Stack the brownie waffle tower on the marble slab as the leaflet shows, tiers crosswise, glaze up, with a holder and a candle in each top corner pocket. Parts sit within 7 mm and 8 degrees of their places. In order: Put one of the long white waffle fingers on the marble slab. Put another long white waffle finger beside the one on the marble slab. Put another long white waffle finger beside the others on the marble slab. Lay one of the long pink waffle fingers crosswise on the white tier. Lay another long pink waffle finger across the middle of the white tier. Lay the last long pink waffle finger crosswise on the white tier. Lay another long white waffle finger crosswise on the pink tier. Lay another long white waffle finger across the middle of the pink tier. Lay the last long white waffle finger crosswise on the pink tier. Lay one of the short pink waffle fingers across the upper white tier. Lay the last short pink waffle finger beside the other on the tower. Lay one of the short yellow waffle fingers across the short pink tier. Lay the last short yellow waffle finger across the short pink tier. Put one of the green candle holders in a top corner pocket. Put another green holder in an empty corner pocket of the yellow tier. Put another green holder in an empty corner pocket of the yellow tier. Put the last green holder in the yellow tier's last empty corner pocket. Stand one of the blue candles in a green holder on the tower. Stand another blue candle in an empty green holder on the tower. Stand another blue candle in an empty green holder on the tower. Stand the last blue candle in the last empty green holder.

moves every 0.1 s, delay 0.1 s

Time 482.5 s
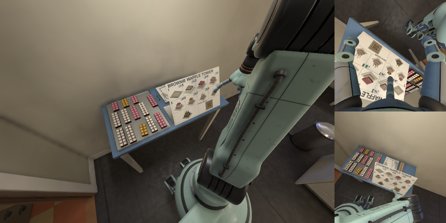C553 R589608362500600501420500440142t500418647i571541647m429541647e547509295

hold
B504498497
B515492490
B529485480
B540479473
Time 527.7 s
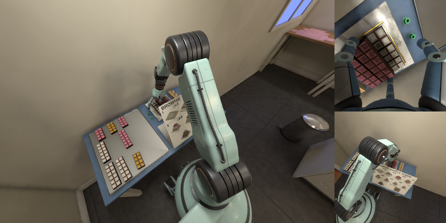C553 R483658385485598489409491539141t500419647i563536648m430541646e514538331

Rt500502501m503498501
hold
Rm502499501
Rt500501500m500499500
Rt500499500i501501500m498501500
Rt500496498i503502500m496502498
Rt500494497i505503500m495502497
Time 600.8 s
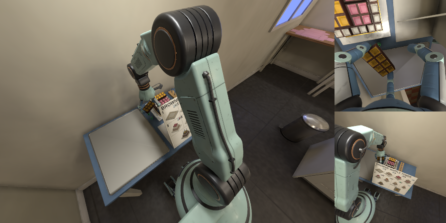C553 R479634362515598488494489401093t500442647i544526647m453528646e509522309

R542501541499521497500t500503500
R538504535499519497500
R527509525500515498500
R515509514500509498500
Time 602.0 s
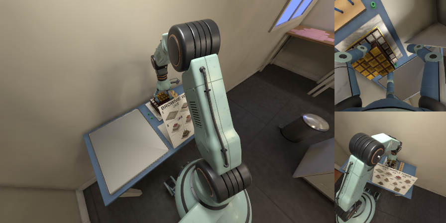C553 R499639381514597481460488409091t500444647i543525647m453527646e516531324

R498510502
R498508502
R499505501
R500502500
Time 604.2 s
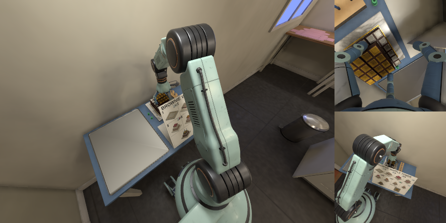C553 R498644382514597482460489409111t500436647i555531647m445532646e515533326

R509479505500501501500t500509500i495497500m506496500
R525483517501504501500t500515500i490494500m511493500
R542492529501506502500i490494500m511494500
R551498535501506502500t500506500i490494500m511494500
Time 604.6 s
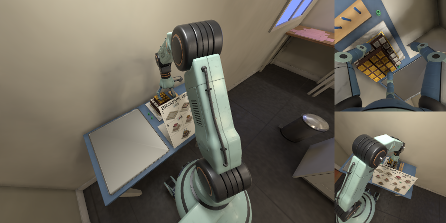C553 R506637387512598482457489411093t500447647i548528647m452527646e518531326

R553500536502506502500i490494500m511494500
R552500534502506502500t500502500i490494500m511494500
R551500532502506502500t500506500i489494500m510494500
R553500532502506502500t500511500i489494500m510494500
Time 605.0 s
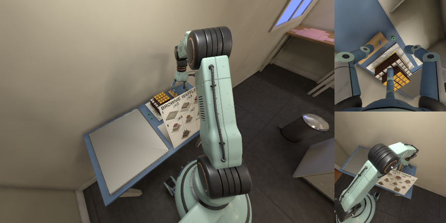C553 R529637402507598483449489415072t500452647i537521647m464521646e529536334

R555501531502507502500t500512500i489494500m510494500
R555501527502507502500t500512500i489494500m510494500
R556500522502506502500t500512500i489494500m510494500
R559500516502506502500t500512500i490495500m509495500
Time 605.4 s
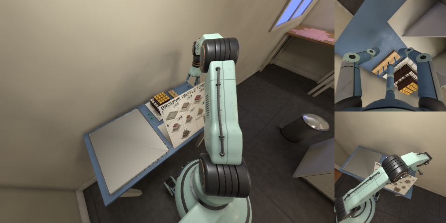C553 R553637415501599485441488420044t500466647i524514647m476514646e542545342

R560501508501506502500t500512500i495497500m504498500
R560503494501506502500t500506500i497498500m504498500
R556507480501506502500t500506500
R546514467501506502500t500503499i495497498m504497499
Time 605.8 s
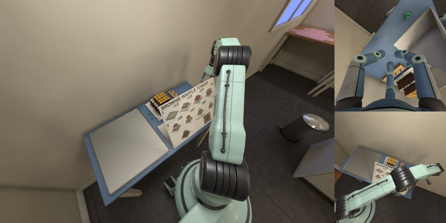C553 R579638416496599486435487426025t500478647i517510647m483510647e556552345

R536523460501507502500t500509496i489493494m511494495
R525533460501507502500t500501500i501500500m500500501
R518541464500506502500i504502501m497502501
R509538478500504501500i506504503
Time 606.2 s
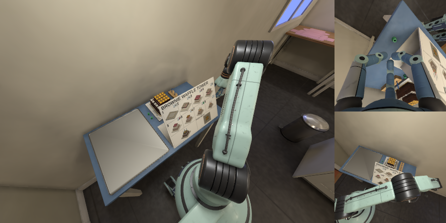C553 R593650400491599488428485432014t500484645i512507645m488507645e565545339

R504531489500503501500
R500518497
R500506499500501500500
R500500500
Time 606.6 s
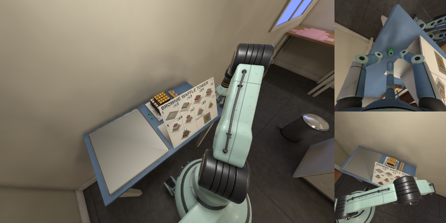C553 R595661395489599488425484435021t500482647i516509647m484509646e569548340

hold
R500500500
R499505499
R498510498
R497512498
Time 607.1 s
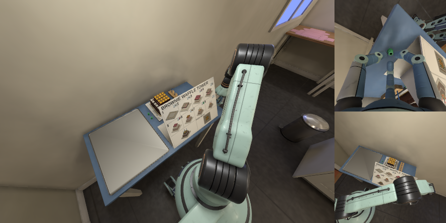C553 R595662395489599488425484436021t500482647i516509647m484509646e569549340

R498511499
R499509499
R499506499
R499503499
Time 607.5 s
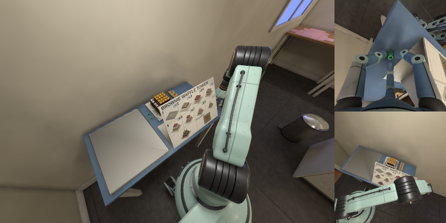C553 R594667394489599488425484436021t500482647i516509647m484509646e569551341

R500501500
hold
Rt500505500i496498500m504498500
hold
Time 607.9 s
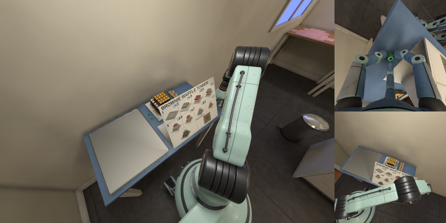C553 R594668394489599488425484436021t500482647i516509647m484509646e569551341

Rt500505500i495497500m504498500
Rt500503500i496498500m504498500
Rt500503498i496497498m504498498
Rt500504498i495497497m505497497
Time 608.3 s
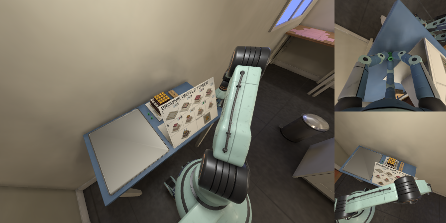C553 R594668394489599488425484436011t500487647i512507647m488507647e569551341

Rt500505498i494497497m505497497
hold
hold
hold
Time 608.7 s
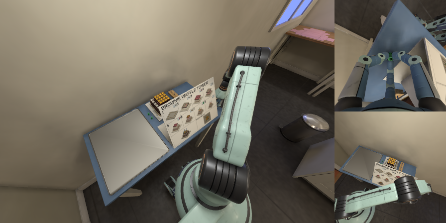C553 R594668394489599488425484436009t500488646i511506646m489507646e569551341

R500487500
R499473502
R498459510500501500500
R496450519500503499500
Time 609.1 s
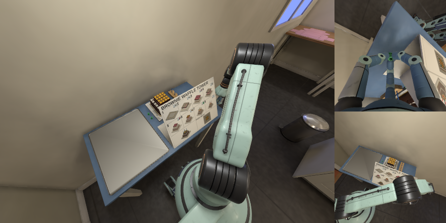C553 R594660395489599489425484436009t500488646i511506646m489507646e568548340

R490453530500504499500
R483462538500506500500
R474471543500508499500
R465480543500510499500
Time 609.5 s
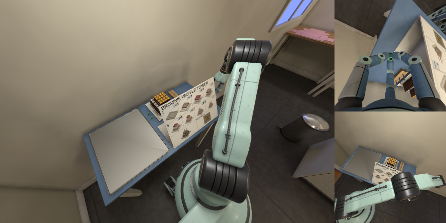C553 R588640409490599490420486442009t500488646i511506646m489507646e564546339

R456487538500511499500
R450492532500513499500
R445497523500515499500
R443499515500517499500
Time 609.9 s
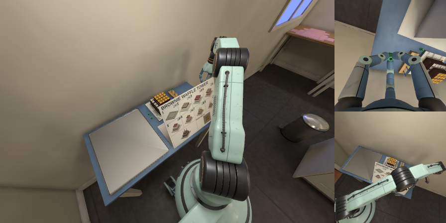C553 R568635424490599491411487457009t500488646i511506646m489507646e556554346

R441500506500519499500
R440500498501520499500
R442500489501522498500
R445499481500524498500
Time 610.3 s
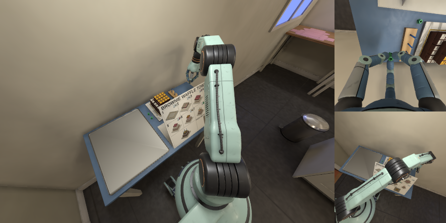C553 R542635425490599494402490485009t500488646i511506646m489507646e544551346

R447499473500526499500
R450500467500528499500
R455500462500529500500
R460499458500530500500
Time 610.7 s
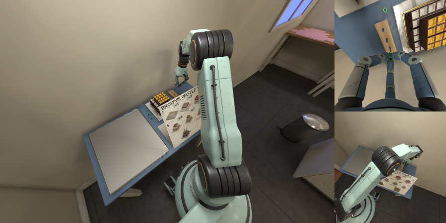C553 R519635413491600499404492525009t500488646i511506646m489507646e532539336

R466500456500531500500
R472502457500530500500
R480504466499524501500
R489506478499517501500
